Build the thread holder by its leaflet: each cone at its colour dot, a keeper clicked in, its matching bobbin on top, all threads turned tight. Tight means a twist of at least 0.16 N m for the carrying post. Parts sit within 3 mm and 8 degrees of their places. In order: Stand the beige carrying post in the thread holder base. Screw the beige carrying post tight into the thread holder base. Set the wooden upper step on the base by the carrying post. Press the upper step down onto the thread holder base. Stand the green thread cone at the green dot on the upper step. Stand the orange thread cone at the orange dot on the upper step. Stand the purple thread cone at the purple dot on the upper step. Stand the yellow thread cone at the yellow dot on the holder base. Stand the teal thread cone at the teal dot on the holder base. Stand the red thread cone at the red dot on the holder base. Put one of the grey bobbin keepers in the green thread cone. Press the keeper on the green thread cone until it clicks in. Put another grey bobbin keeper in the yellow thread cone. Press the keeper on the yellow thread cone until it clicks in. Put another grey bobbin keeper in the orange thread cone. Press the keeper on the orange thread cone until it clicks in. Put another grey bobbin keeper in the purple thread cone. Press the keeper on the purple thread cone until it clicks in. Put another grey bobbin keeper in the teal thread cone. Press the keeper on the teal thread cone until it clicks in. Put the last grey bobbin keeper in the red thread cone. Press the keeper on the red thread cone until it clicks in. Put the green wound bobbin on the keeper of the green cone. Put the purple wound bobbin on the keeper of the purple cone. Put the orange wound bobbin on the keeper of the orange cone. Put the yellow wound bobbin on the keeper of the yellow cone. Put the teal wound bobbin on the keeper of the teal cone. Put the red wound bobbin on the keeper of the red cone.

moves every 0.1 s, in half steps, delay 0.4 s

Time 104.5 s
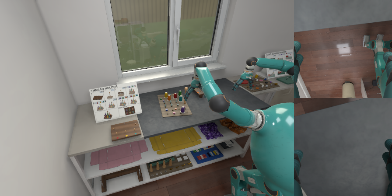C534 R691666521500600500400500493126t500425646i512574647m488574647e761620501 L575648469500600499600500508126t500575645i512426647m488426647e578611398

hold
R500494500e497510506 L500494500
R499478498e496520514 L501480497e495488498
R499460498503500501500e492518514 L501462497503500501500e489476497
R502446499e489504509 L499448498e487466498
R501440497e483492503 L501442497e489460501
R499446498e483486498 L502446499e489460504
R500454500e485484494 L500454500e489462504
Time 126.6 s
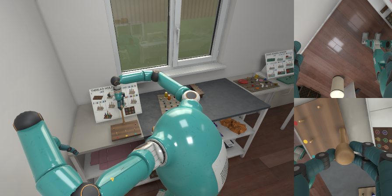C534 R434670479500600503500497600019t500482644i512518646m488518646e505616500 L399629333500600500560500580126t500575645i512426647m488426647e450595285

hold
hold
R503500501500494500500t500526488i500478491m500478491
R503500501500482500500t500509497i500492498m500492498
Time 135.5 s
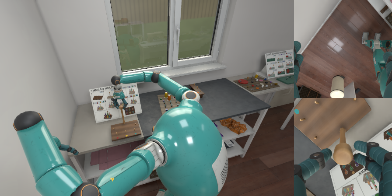C534 R434670480500600500405500532035t500473645i512525646m488525647e505620501 L399629333500600500560500580126t500575645i512426647m488426647e450595285

R500500500501386502500
R500500500500386500500
R500500500500386500500e499500498
R498500501501386502500
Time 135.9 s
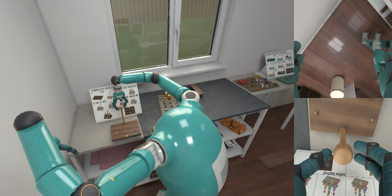C534 R434670480500600499413500451035t500473645i512525647m488525647e505621502 L399629333500600500560500580126t500575645i512426647m488426647e450595285

R500500500501386502500
R501502497500386500500
R499500498501386502500e497500499
R500500500501386502500
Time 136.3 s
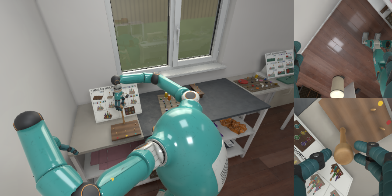C534 R434671480500600499479499402035t500473645i512525647m488525647e505623502 L399629333500600500560500580126t500575645i512426647m488426647e450595285

R500500500501386502500
R500500500500386500500
R500500500502394499500e499500498
R500500500501434502500
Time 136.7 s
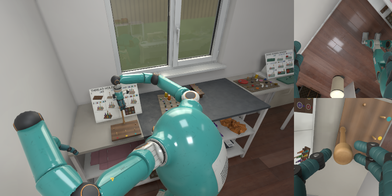C534 R434670480500600499551499414035t500473645i512525647m488525647e505624502 L399629333500600500560500580126t500575645i512426647m488426647e450595285

R500498500501476502500
R500500500500496500500
hold
Rt500503500i500496500m500496500
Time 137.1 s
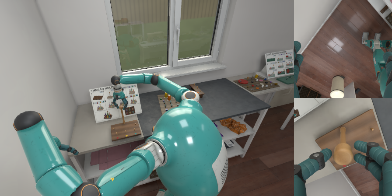C534 R434670480500600499598500481035t500473645i512525647m488526647e504625501 L399629333500600500560500580126t500575645i512426647m488426647e450595285

R500500500500506500500t500504500i500495500m500495500
R500500500500510500500t500504500i500495500m500495500
R500500500500514500500t500504500i500495500m500495500
R500500500500520500500t500504500i500495500m500495500
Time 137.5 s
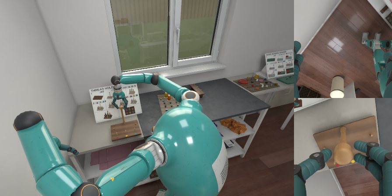C534 R434670480500600500600500500035t500473645i512525647m488526647e505624502 L399629333500600500560500580126t500575645i512426647m488426647e450595285

R500500500500540500500t500504500i500495500m500495500
R500502500500566500500t500503499i500497499m500497499
R498502501500588500500t500513495i500490496m500490496
R498500501500600500500t500523490i500483493m500483493e499492498
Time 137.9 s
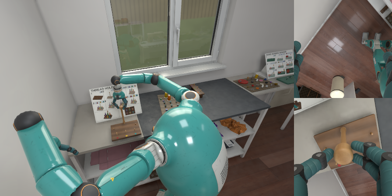C534 R434670480500600500600500494025t500478645i512520647m488520647e505624502 L399629333500600500560500580126t500575645i512426647m488426647e450595285

R498500501500604500500t500525488i500481492m500481492
R500500500500606500500t500525489i500480492m500480492
R499500498500606500500e499494498
R499500498500606500500
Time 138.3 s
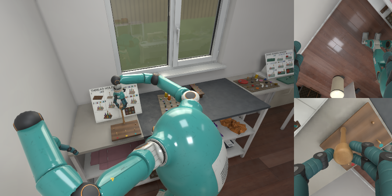C534 R434670480500600500587500451021t500479645i512518646m488518646e505625502 L399629333500600500560500580126t500575645i512426647m488426647e450595285

R499500498500606500500
R499500498500606500500e499492498
R497500499500606500500
R497500499500606500500
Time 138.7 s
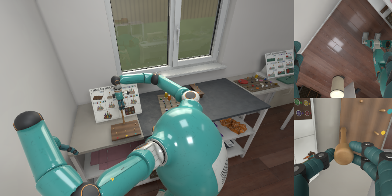C534 R434671480500600500527500404019t500481645i512517646m488517646e505623501 L399629333500600500560500580126t500575645i512426647m488426647e450595285

R499500498500606500500
R497500499500606500500e502492499
R498500501500604500500
R497500499500606500500
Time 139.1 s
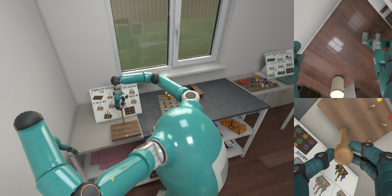C534 R434671480500600501451501413019t500481645i512517646m488517646e505622501 L399629333500600500560500580126t500575645i512426647m488426647e450595285

R498500501500606500500e502492499
R498500501500606500500
R497500499500606500500
R497500499500606500500
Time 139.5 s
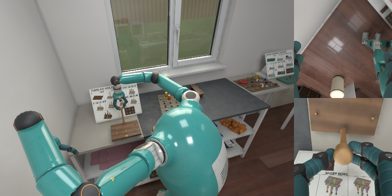C534 R434671480501600500407501463019t500480645i512517646m488517646e505621501 L399629333500600500560500580126t500575645i512426647m488426647e450595285

R498500501500606500500e502490499
R498500501500606500500
R498500501500606500500
R498500501500606500500
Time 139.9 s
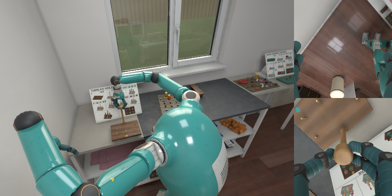C534 R434671480501600500413501549019t500480645i512517646m488517646e505620501 L399629333500600500560500580126t500575645i512426647m488426647e450595285

R498500501500606500500e502488499
R498500501500606500500
R498500501500606500500
R498500501500598500500
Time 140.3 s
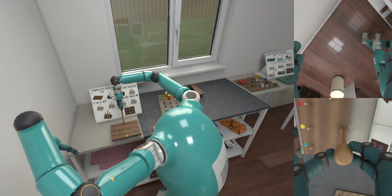C534 R434671480501600499473501596019t500480645i512517646m488517646e505619501 L399629333500600500560500580126t500575645i512426647m488426647e450595285

R498500501500562500500
R500500500500524500500
hold
hold
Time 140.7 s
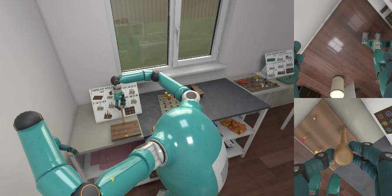C534 R434671480500600499549501587019t500480645i512517646m488517646e505617501 L399629333500600500560500580126t500575645i512426647m488426647e450595285

R498500501500494500500t500519492i500485495m500485495
R498500501500484500500t500507498i500495499m500495499e499496498
R500500500500452500500t500499500i500501500m500501500
R500500500500416500500t500498500i500502500m500502500
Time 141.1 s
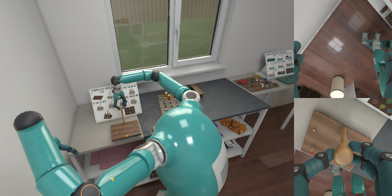C534 R434671480500600499571500570019t500480645i512517646m488517646e506616501 L399629333500600500560500580126t500575645i512426647m488426647e450595285

R500502500500396500500t500497499i500503499m500503499e498508501
R500500500500388500500t500496500i500504500m500503500
R500500500501386502500t500495500i500506500m500506500
R500500500501386502500t500497500e501506502
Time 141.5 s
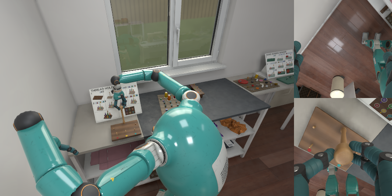C534 R434670480500600499559500581022t500479645i512518647m488518647e505616500 L399629333500600500560500580126t500575645i512426647m488426647e450595285

R502500499500386500500t500499500
R500500500500386500500m500501500
R500502500500386500500e498506501
R500500500502388499500
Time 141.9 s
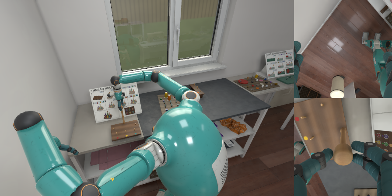C534 R434671480500600500482500598031t500475645i512522646m488522647e505618501 L399629333500600500560500580126t500575645i512426647m488426647e450595285

R500498500501386502500
R500500500500386500500
R501500502500386500500e500502500
R500500500500386500500
